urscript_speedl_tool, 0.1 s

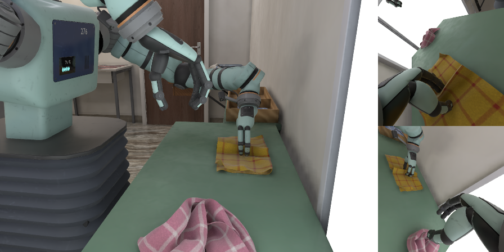R -17 94 439, 0 100 0, 96 0 27, 35, tips 13 16 104, 18 63 105, 3 63 105. L 141 284 720, 0 100 0, 15 0 99, 27, tips 13 -23 103, 18 -61 105, 3 -65 104. Base. Camera 297, 0 29 96, 100 1 0

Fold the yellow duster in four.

speedl(in_tool([0.000, 0.000, 0.000, 0.00, 0.00, 0.00]), a=5) # right
rq_move(144) # right
set_thumb([0.000, 0.000, 0.000]) # right
set_index([0.000, 0.000, 0.000]) # right
set_middle([0.000, 0.000, 0.000]) # right
speedl(in_tool([0.000, 0.000, 0.000, 0.00, 0.00, 0.00]), a=5) # left
rq_move(230) # left
set_thumb([-0.005, 0.033, 0.016]) # left
set_index([0.000, 0.000, 0.000]) # left
set_middle([0.000, 0.000, 0.000]) # left
set_base([0.000, 0.000, 0.00])
